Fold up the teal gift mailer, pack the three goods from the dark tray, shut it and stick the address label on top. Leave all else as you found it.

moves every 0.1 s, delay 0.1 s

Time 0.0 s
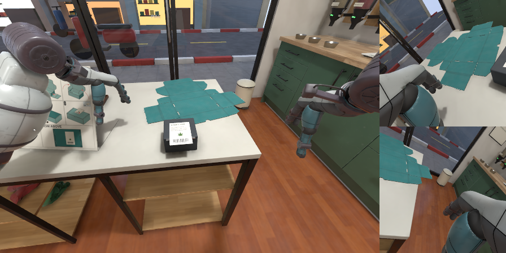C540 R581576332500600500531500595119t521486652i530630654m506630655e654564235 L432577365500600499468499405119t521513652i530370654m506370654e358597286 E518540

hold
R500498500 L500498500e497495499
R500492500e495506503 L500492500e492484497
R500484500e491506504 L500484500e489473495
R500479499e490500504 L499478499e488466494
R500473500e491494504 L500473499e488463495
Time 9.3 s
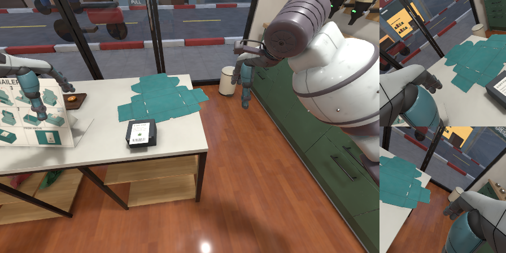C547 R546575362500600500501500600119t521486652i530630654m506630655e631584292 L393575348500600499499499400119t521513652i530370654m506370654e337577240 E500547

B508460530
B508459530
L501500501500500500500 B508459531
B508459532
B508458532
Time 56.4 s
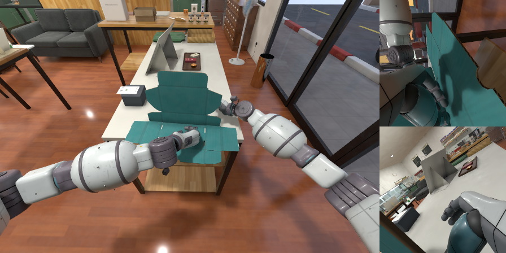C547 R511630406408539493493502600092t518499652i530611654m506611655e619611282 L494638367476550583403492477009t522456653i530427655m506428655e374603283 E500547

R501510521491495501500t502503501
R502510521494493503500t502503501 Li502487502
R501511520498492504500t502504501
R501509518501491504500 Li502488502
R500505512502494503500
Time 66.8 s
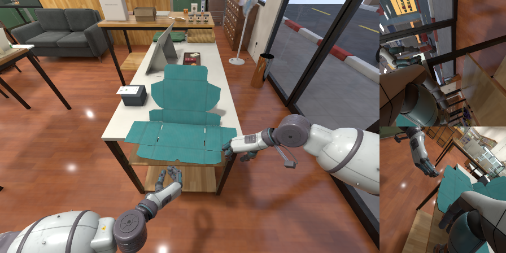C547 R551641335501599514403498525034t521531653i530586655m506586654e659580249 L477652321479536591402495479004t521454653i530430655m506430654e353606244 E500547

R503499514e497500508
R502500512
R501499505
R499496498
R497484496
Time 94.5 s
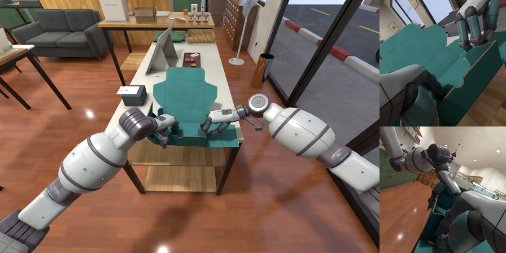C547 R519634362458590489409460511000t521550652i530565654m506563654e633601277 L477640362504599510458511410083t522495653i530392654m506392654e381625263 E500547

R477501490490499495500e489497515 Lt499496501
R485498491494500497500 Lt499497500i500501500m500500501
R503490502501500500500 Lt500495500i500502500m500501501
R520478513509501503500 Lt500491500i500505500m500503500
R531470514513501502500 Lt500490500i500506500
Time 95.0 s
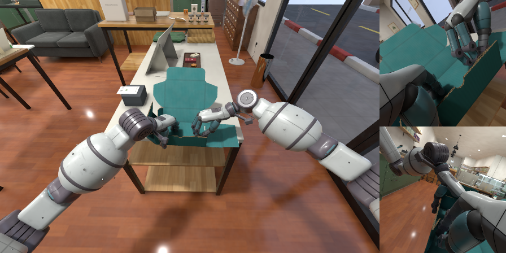C547 R513631359463591481407465513000t521550652i530565654m506563654e628599284 L477640362504599510458511410083t522495653i530392655m506391654e381625263 E500547

R533470510514501501500 Lt500492500i500505500
R533477516511504502500e521486486 Lt500494501i500503501m500502501
R535488526506508503500e516491487 Lt500495500i500502500m500501501
R538496536502511505500e510497490 Lt500496500
R538501540501512506500e505501492 Lt500495500i500503500
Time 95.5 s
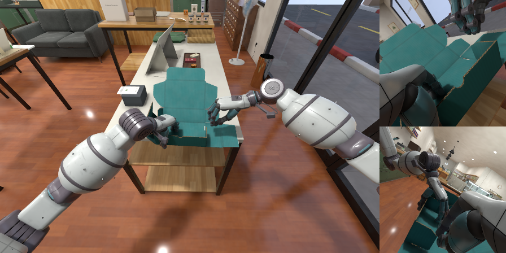C547 R531618369459591501410459514000t521550652i530565654m506563654e639593278 L477640362504599510458511410083t522495653i530391654m506391654e381625263 E500547

R538503542501513506500e502503494
R535504543500514506500e499504497 Lt499496500i500502500
R526511545497515505500e493506505 Lt499497500i500501500
R514520548494517503500e487507512 Lm500500501
R500531543493515502500i500498499e482509516 Lt500498500
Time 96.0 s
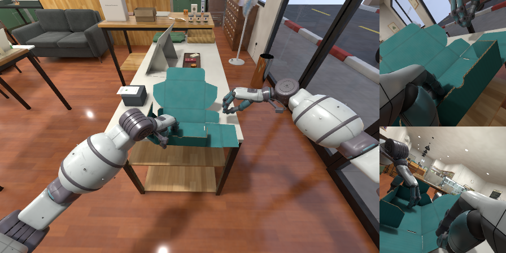C547 R547620391451587510421451536000t521550652i530565654m506563654e639594276 L477641362504599510458511410084t522496653i530391654m506391653e381625263 E500547

R491536532493512500500
R485530513496507500500t501503500
R483520497
R483515488i499497500
R485512485 Li500500501
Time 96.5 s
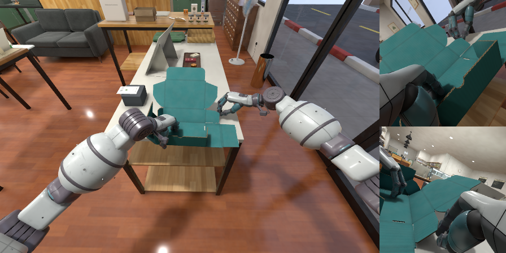C547 R542633399451587510427453551000t521551653i530565654m506563654e632599281 L477640362504599510458511410084t522496653i530392654m506392653e381625263 E500547

R491505475502496500500
R498494466504492501500i500497499e516499480
R499491464506488500500 Lt499498501
R495494468506486499500
R487500473506484498500 Lt499497501
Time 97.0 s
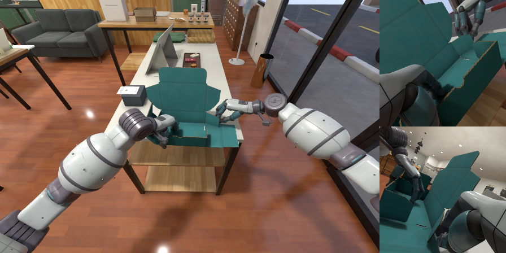C547 R539632384450586511422450538000t521550653i530565655m506563654e637600273 L477641362504599510458511410084t522496653i530391655m506391654e381625263 E500547

R481503479507482496500i500498499 Lt500494500i500503500m500502501
R472504485507482495500 Lt500490500i500505500m500503501
R465502492507483494500e483499524 Lt500486500i500508500m500504500
R462499501510488492500 Lt500488500i500507500
R463497508513494491500 Lt500490500i500506500m500503500
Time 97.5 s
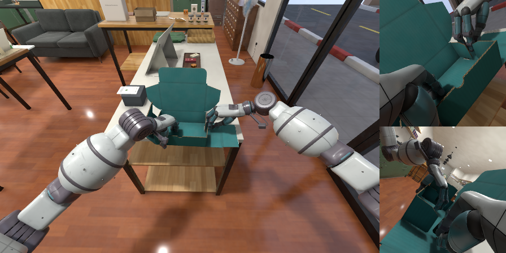C547 R526633375455589509411455507000t521550653i530565655m506563654e633602276 L477640362504599510458511410082t522495653i530392655m506392654e381625263 E500547

R468498514513498492500 Lt500492500i500505500m500502501
R475501518511500493500 Lt500494500i500504500
R482504519509501495500t500502499 Lt499495500i500503500m500501501
R488503516506501497500 Lt499496500i500502500
R501489504500500500500 Lt499497500i500501500
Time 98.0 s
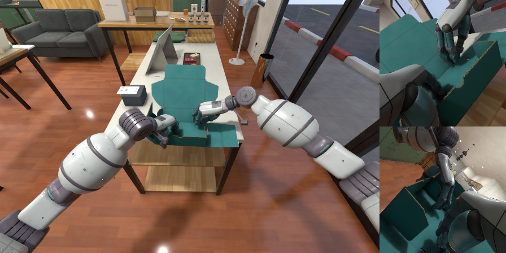C547 R513633383466591526406466496000t521550653i530565655m506563654e625601286 L477640362504599510458511410083t522495653i530392654m506392653e381625263 E500547

R514472492493499503500e513486498
R524463488489500503500t501502499 Lt499497500m500500501
R527463491487500502500 Lt499498500
R525471495485501503500
R521478499484503505500
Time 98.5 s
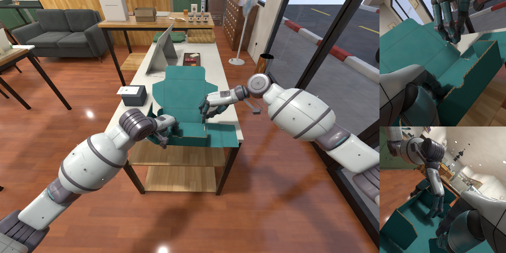C547 R522618379463592513407463501000t521550652i530565655m506563654e630595286 L477641362504599510458511410084t522496653i530391654m506391653e381625263 E500547

R516488501483506506500t501500500i500500499m500502501 Li500500501
R511495501483509507500t500499500i500502500m500504500
R508499500483510508500t500494500i500507500m500508500e507501492
R508500500484510508500t500497500i500503500m500504500
R508499500484509508500t501495501i500505500m500505501 Lt500496501i500501500
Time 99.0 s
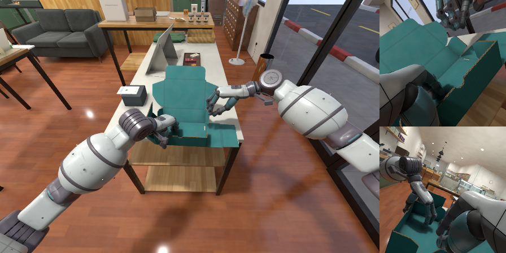C547 R528612377454588494413456523000t521548652i530567654m506567654e634593284 L477640362504599510458511410084t522496653i530391655m506391654e381625263 E500547

R508500500484509508500 Li500502500m500501501
R508500499484510508500t500495500i500506500m500506500
R508501499484510508500t500499500i500501500m500502500 Lt500493500i500503500m500502501
R507500499484510508500t500496500i500504500m500504500 Lt500491500i500505500
R507501499484509508500t500498500i500502500m500502500 Lt500490500
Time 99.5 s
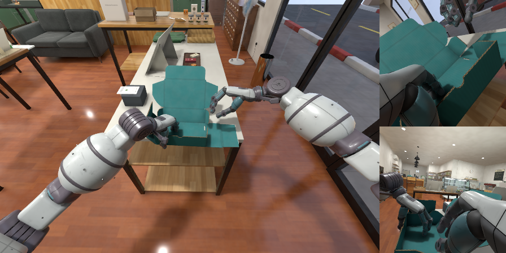C547 R531610375438575478427455552011t521542653i530574654m506574655e637594278 L477640362504599510458511410083t522495653i530392655m506391654e381625263 E500547

R507500499485509508500t500495500i500505500m500505500e509501487 Lt499492500
R507501499486509508500t500494500i500506500m500506500e510500487 Lt499493500i500504500
R505501500491506505500e506500491 Lt499495500i500503500
Lt499496500i500502500m500501501
hold
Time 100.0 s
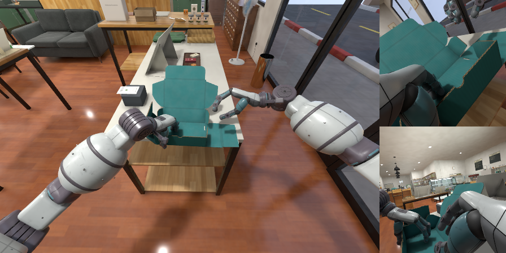C547 R534609374426562472441461571026t521535653i530581654m506581655e641595272 L477640362504599510458511410083t522495653i530392654m506391654e381625263 E500547

R499502502499500500500 Lt499497500i500501500
Lm500500501
Lt499498500
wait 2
R500502502
R500503503 Li500500501
Lt499498500
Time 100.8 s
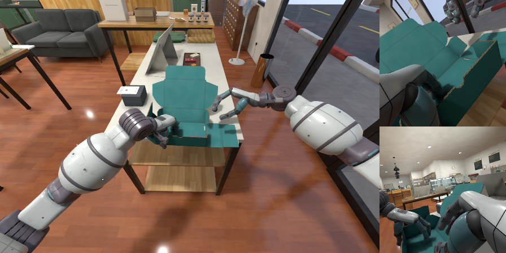C547 R534609374426562472441462571026t521535653i530581654m506582655e641595272 L477641362504599510458511410084t522496653i530391654m506391653e381625263 E500547

hold
Lt499497501i500501500
Lt499495501i500502500m500501501
R501502501497502501500t500498500i500502500m500502500 Li500503500
R504503500491505504500 Lt500492500i500504500m500502501
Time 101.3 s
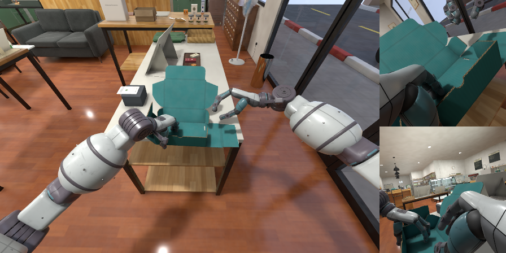C547 R534610374426561472441462571026t521535653i530582654m506582655e640595273 L477640362504599510458511410083t522495653i530392655m506391654e381625263 E500547

R506505498486508507500t500497500i500503500m500503500 Lt500489500i500506500m500503501
R506506498484510508500t500497500
R506508497484510508500t500497500i500502500m500502500 Lt499491500
R506508497484510508500t500497500i500503500m500503500 Lt499492500i500505500
R505508497485509508500t500497500e509500485 Lt499493500i500504500m500502501
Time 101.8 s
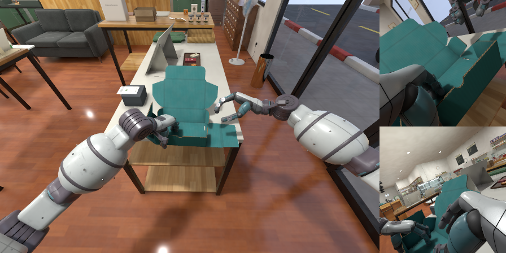C547 R537611372415545471457475587034t521531653i530585654m506585655e644597266 L477641362504599510458511410083t522495653i530392655m506391654e381625263 E500547

R504507498488508507500i500502500m500503500 Lt499494500i500503500
R503505500492505504500 Lt499495500m500501501
R501504500496502502500m500501500 Lt499496500i500502500
R500502501
Lt499497500i500501500
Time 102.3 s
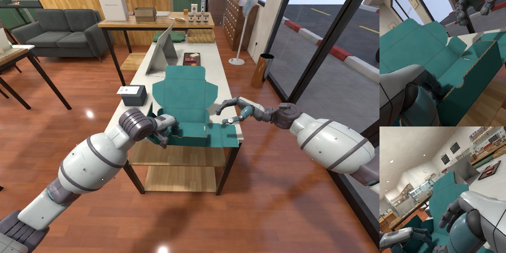C547 R538612371409533473467486593039t521529653i530588654m506589655e647597261 L477640362504599510458511410083t522495653i530392654m506391654e381625263 E500547

Lm500500501
Rt501496500i500504500m500503500 Lt499497500
Rt501493500i500507500m500506500
Rt500490500i500510500m500509500
Rt500489500i500511500m500511500
Rt500488500i500511500m500511500
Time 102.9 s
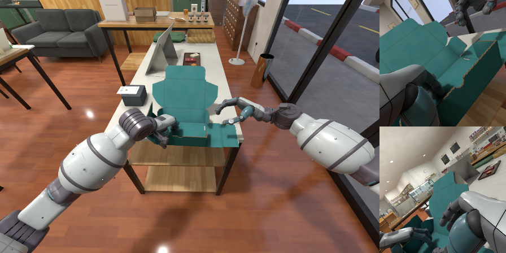C547 R538612371409533473467486593052t521522653i530595654m506594655e647597261 L477640362504599510458511410084t522495653i530391654m506391653e381625263 E500547

Rt500488500i499511500m500511500
Rt500489500i499511500m500511500
Rt500489500i500511500m500511500
Rt500489500i500510500m500511500
Rt500489500i500510500m500511500 Lt499498500
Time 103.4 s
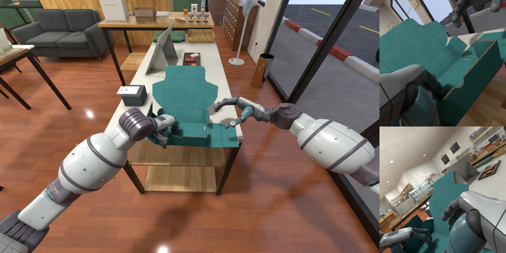C547 R538612371409533473467486593088t521504653i530613655m506612655e647597261 L477640362504599510458511410084t522495653i530391654m506391653e381625263 E500547

Rt500490500i500510500m500511500
R499502502t500499500i500503500m500500499
R494503507498500501500t500499500m500500499
R489505512496501503500i500499500m500500499
R486507515495501504500m500502500 Li500500501
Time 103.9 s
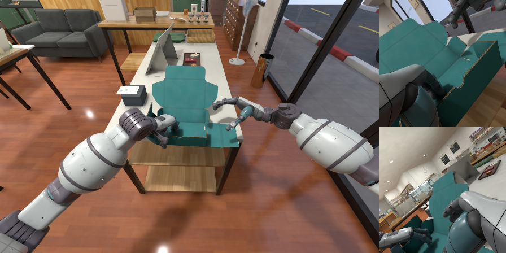C547 R537613371409533473467486593109t521494653i530623655m506622654e646597261 L477640362504599510458511410084t522496653i530391654m506391653e381625263 E500547

R486508515495501504500t500501500i500500499m500500501
R485507513496500505500i500499500
R485508511496501505500m500499500 Lt499497501i500501500
R485510509496501505500 Lt499496501i500502500m500501501
R485511507496501505500 Lt499495501
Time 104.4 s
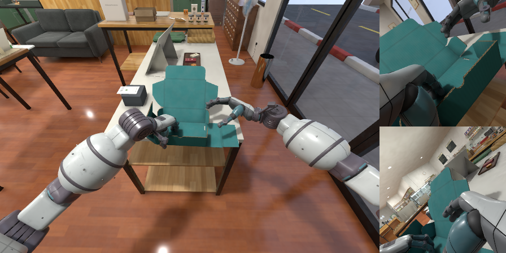C547 R530615377407523471468491594109t521494653i530623654m506623655e638604267 L477640362504599510458511410084t522496653i530391655m506391654e381625263 E500547

R489513501497502504500e492511498 Lt500492500i500504500m500502501
R494515495498503503500e499509490 Lt500489500i500506500m500503501
R498511487500503502500e504507485 Lt500488500i500507500
R498505482503501501500e506505484 Lt499490500i500506500
R498502480504499500500e506503484 Lt499491500i500505500
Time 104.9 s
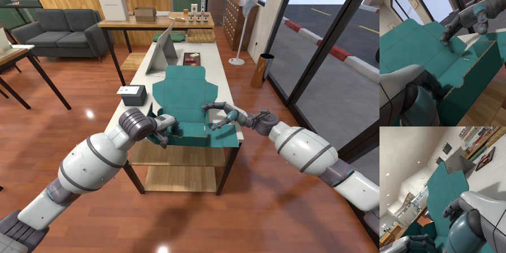C547 R524620376405515474472493596109t521494653i530623655m506623654e635609265 L477640362504599510458511410082t522494653i530392655m506391654e381625263 E500547

R498504480504498499500 Lt499493500i500504500m500502501
R498506482503499499500 Lt499494500i500503500
R497508482503499500500 Lt499495500m500501501
R498509486502498500500 Lt499496500i500502500
R498509490501498500500
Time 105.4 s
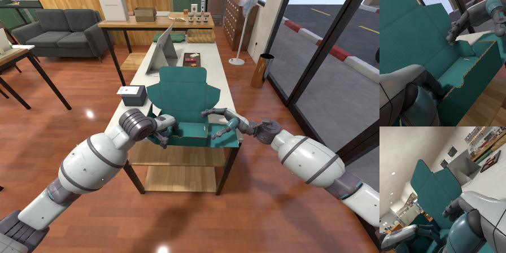C547 R524622367405518474472487595109t521494653i530623655m507623654e638611257 L477641362504599510458511410083t522495653i530392654m506391654e381625263 E500547

R496508495501504501500m498499501 Lt499497500i500501500
R492507497502510503500
R491507498502514504500m497497501 Lt499497500m500500501
R490507500501515504500m497496501 Lt499498500
R490507500501515504500m497495501
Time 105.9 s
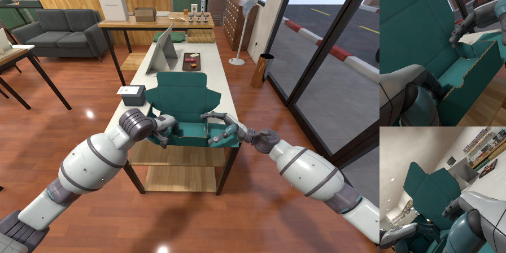C547 R521624363402516486482479596110t521494653i530623655m507626654e636618249 L477641362504599510458511410083t522495653i530392654m506391653e381625263 E500547

R491507500501514504500
R494506501500510503500m496495500e485520481
R497505502
Rm496494500
hold
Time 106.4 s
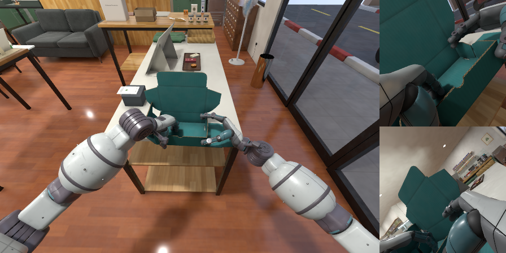C547 R517625363401512505502475597110t521493653i530623655m507624654e629628239 L477641362504599510458511410084t522495653i530391654m506391653e381625263 E500547

L499510501i500500501
Rt501501500m496495500 L499503500m500500501
L499495499i500502500
L499482498t499498500i500501500
Rt500502501 L499469497t500493500i500503500m500502500
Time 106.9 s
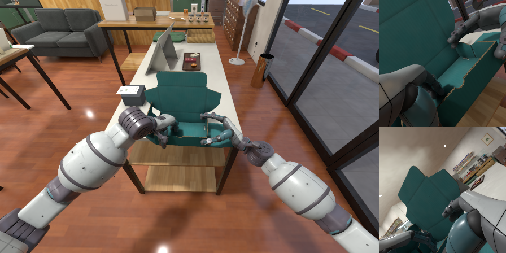C547 R517624363401512505502474597110t522492653i530623655m507622654e629628238 L477639361503600508458508410082t521494653i530392655m506391654e381625263 E500547

Rm495497501 L499461495499502500500t501485500i500507500m500505500
Rt499503501 L497457495499505500500t501482500i500511500m500507500
Rt499504501 L493452496500510500500t501479498i500514499m500508499
L490450496500515500500t500489499i500507500m500504500
L485456497501518499500t499509500i500496500
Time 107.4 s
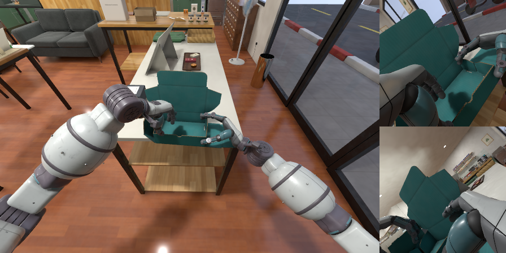C547 R517624363401512505502474597110t522493653i530623655m506623655e629628238 L475617359504600508449508414049t523472652i530406654m506399654e379618271 E500547

L480467500502519499500t499511501i500496500m500503500
L475480504503519498500t499509501i500496500m500502500
L472489506504519498500t500501500i500501500m500501500
L470494508505519498500m500501500
Rm495497500 L470495508505520498500t500498500
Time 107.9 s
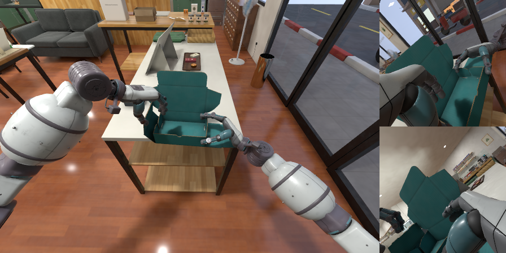C547 R517624363401512505502474597109t522493654i530623655m506623655e629628238 L464604360509599512424514437059t522482653i530402654m506401654e367606271 E500547

L471495509504520498500t500499500m500499500
L471495509505519498500t500495500i500503500m500501500
L473499509505518496500t500499500i500501500
Rt499503500 L476504509505518495500t500498500i500504500m500504500
L479508510505518493500m500504500
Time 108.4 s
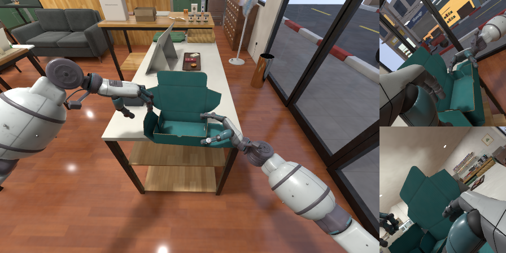C547 R517624363401512505502474597109t521493654i530623655m506623654e629628238 L449601364519597517408523468054t522478653i530404654m506403654e360601266 E500547

L481512510504517491500t500497500m500500501
Rt499502500 L482515510504517490500t499500500m500500501
Rt499501500m496496501 L483515510505516490500t500498500i500502500m500503500
L487518509504515490500t500498500m500502500
L491522509503514490500t500500501i500501500
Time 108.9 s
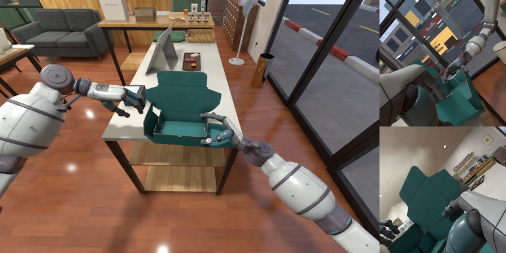C547 R517624363401512505502474597109t521494653i530623655m506623655e629628238 L441607369541590517409541500049t521477653i530408654m506406655e363606265 E500547

Rm496496500 L497529509501513490500t500499500i500501500m500501500
L502533508500510490500t500494499i500504499m500503499
L504525505499506493500t500499500i501500500m500502500
L503512502i500499500
hold
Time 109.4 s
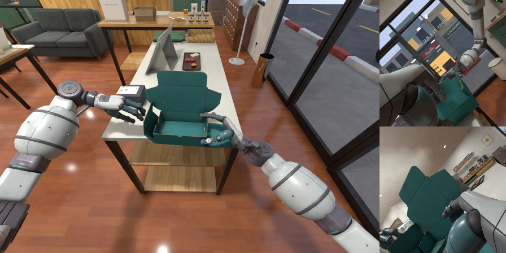C547 R517624363401512505502474597109t521493653i530623655m506622654e629628238 L440619371558581511419556516044t522474653i530410654m506409654e373614269 E500547

Lt500501500
L502501502
L510501505500501501500
Rt499501501 L521501508500502502500
L528501506500502504500
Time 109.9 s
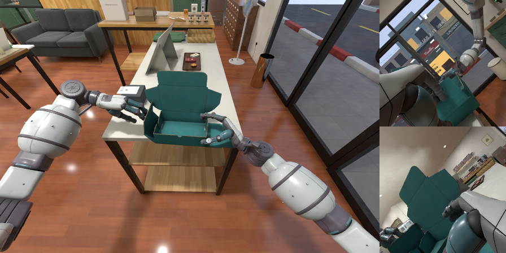C547 R517624363401512505502474597109t521493653i530623655m506623654e629628238 L443619372557582510418555517046t521475653i530409654m506409655e374614270 E500547

L529500502500500505500
Rm496497500 L528501498500499505500
L528503497501499505500
Rt500501500m497497500 L527507498501499505500i500499501
Rt500504501i500497501m499497501 L526509499501499506500
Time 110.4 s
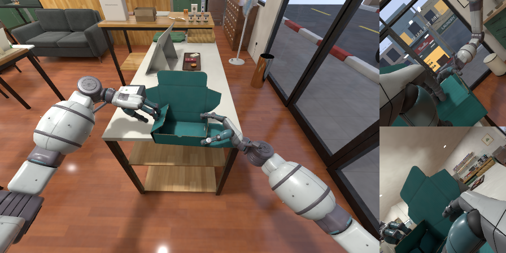C547 R517624363401512505502474597110t521492653i530623655m506623654e629628238 L458620372549586511414547517045t521475653i530410654m506409655e378615275 E500547

Rt500506502i500496501m500497501 L519509501501498508500e500496505
L511507503501498511500t500499500i501500500m500501500
Rt500506501i500497500m498496500 L506505503501498512500
Rt500509501i500496500m498495500 L506506502501498511500t500498500i500502500m500502500
Rt500510501i500496500m498494500 L506505502501497510500t500497500i500502500m500501500
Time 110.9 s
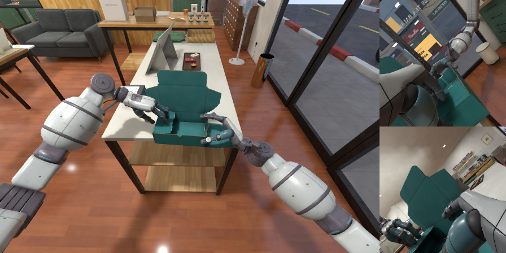C547 R518625363401512505502475597105t522495654i530618656m508624654e629628238 L464623373535593513407533515045t521475653i530410655m506409655e379612278 E500547

Rt499507501 L505506502501497510500t500494499i499505499m500502499
Rt499504500i500501500 L503504502501499507500t500499500i500501500m500501500
Rt499501500i500502500m497496501 Lt500501500
Rt499499500i500503500m497497501
Rt499499500i500503500
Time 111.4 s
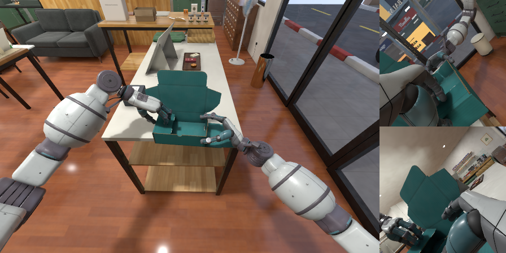C547 R517625363401511505502475597102t522497654i530616656m509622654e629628238 L466624373523596515403521513040t521472653i530411655m506411655e378610281 E500547

Rt499499500m497498500
Ri500502499 Li499500500
hold
hold
hold
Rt499500500 L501507501500499504500t500499500i500501500m500501500
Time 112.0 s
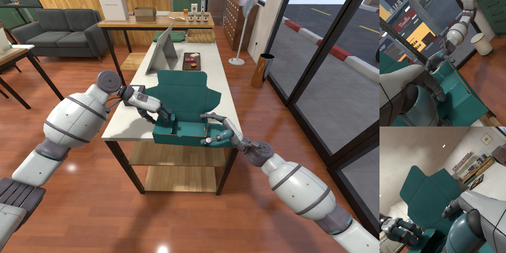C547 R517625363401512505502475597107t522494654i530620655m509623654e629628238 L466624373523596515403521513041t521472653i529411655m506411655e378610281 E500547

L501512501501498508500i500502500m500502500
L501515501501498509500t500497500m500501500
L501514501501498508500t500495499i500504499m500501499
L501515501501499506500
Rt500501500 L500515501501500505500t500496499i501504499m500502499
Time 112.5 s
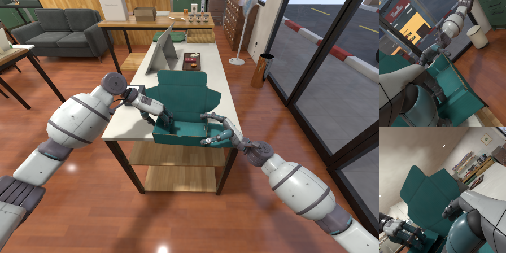C547 R517625363401512505502475597108t522493654i530620655m509623654e629628238 L465629373512598516401510511036t521470653i529413654m506413654e378609282 E500547

Ri500501500 L499515501500500503500
L499514501i500502500m500501500
L499513502
L498512502t500498500i500502500m500501500
L497509501t500497500i500503500
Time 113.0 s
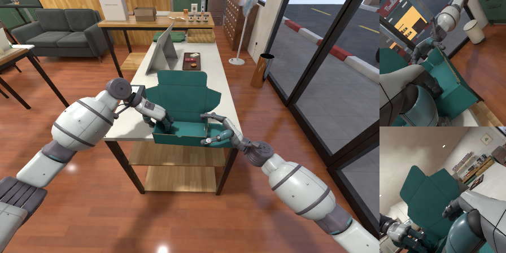C547 R517625363401512505502475597109t522493653i530621655m509623654e629628238 L465636373507598517401506511031t522466652i530415654m506414653e379610281 E500547

R500502501 L496505501t500496500m500502500
R499492501497499500500t499501500m498498500 L495501501t500495499i500504499m500502500
R498481501497498498500t499500500i500499500m497498500 L496500501t500495499i500505499m500503500
R499476504497495493500t500504501i500497501e534456531 L497500501t501494499i500506499m500503500
R500480505496493488500t500510502i500493501m499497501e537443540 Lt500494499m500503500
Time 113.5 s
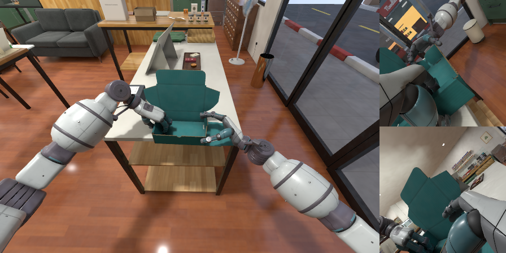C547 R517621363401513504501477597108t522493653i530621655m506621654e633623241 L463638373507598517401505511024t522462652i530418653m506417653e378610280 E500547

R501482506496491486500t500499500i500501500m500499501e533438542 Lt500493498i500506499m500503499
R501483505496491485500t500500499i500500499m500497500e525443538 Lt500492498i500507498m500503499
R501485506498491484500t500499498i500498499m500496499e517450534 Lt501492498i500507498m500503499
R499488505501492482500t500502499m500496500e512456531 Lt501492498i500507498
R497489506505493482500t500503500i500495500m500495500e507460529 Lt501491498i500508498m500503500
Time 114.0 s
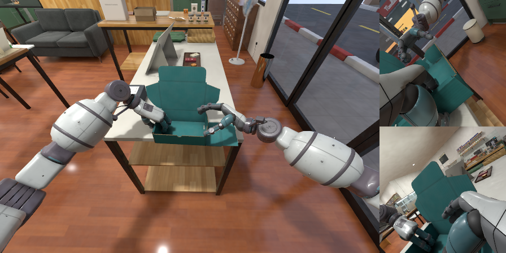C547 R517613365407535489482485597100t522497654i530617655m506617654e647596260 L463638374507598517401505511015t522457651i530421653m506422653e378610279 E500547

R495492505507493482500t500506500e503466526 Lt501490498i500509498
R495492505508494482500t500508501i500495501m500498500e500473523 Lt501489497i500510498m500503500
R494495504510495483500t499500500i500499500m500499500e498481518 Lt501488496i500511497m500505499
R494497504513495485500t500501500i500496500m500496500e497487514 Lt501486496i499512497
R494497504515496487500t500502499m500495500e497491511 Lt501485495i499512496m500505498
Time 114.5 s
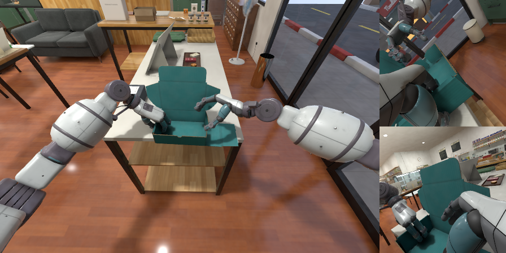C547 R515610367424563486467481592088t522504654i530611655m506613654e648581272 L463638373507598517401505511013t522456651i530423654m506423653e378610279 E500547

R494500504516497488500t500507500i500496500m500495500e497495508 Lt501484495i499512496m500505498
R493500503516497489500t500504500i500496500m500495500 Lt502484495i500513496m500505498
R492500503516496489500t500505500i500496500m500495500 Lt502490497i500509498
R493501503516496488500t500504500i500496500m500495500 Lt501493498m500503500
R494501503515496488500t500504500i500495500m500495500 Lt501492498
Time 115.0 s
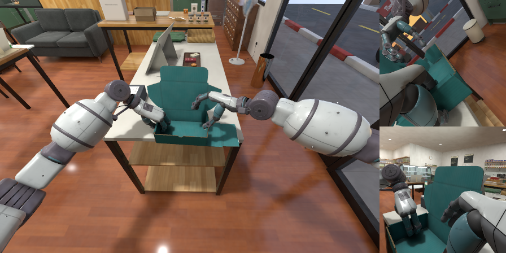C547 R513611370440580502455465582076t522508653i530605655m506605654e647578276 L463638374507598517401505511005t522452651i530427653m506427652e378610280 E500547

R495501503514494489500t500504500i500495500m500496500 Lt501490496i500508497
R496502503511491488500t500504500i500495500m500495500 Lt502487496i500510497m500504499
R497503503507488487500t500504500i500496500
R496504503504486487500t500504500i500495500m500495500 Lm500504499
R496504503504486487500t500504500 Li499510497m500505499
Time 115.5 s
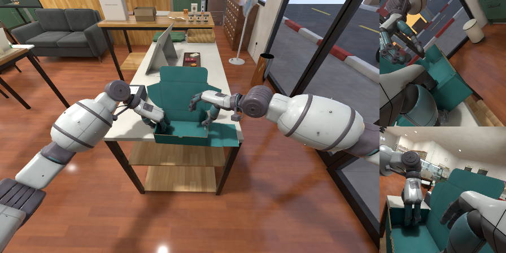C547 R511612372458590514436460566063t522515653i530598655m506598654e644576282 L463638374507598517401505511004t522452651i530428654m506427653e378610280 E500547

R496504503504486486500t500504500i500495500m500495500 Li499511496m500505498
R496504502503486486500t500504500
R495504502503486486500t500504500i500495500m500495500e486487521
R494504502503485487500t500505500m500497500e485487521 Lt502486495m501505498
R494504502504485487500t500505500i500496500m500496500
